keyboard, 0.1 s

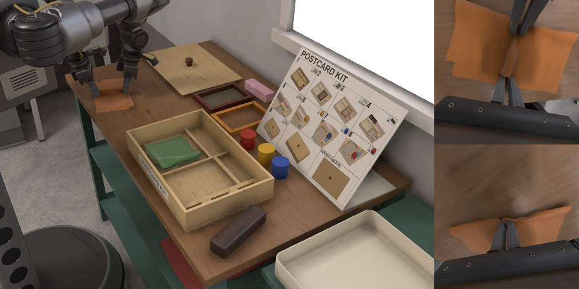R -339 827 1487, -25 97 -5, 22 0 -97, 6. L -444 827 1462, 26 96 6, 23 0 -97, 9. Base. Camera 842, 0 59 81, 100 0 0

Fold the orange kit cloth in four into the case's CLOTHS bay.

R> d1 w1 x1 L> d1 x3
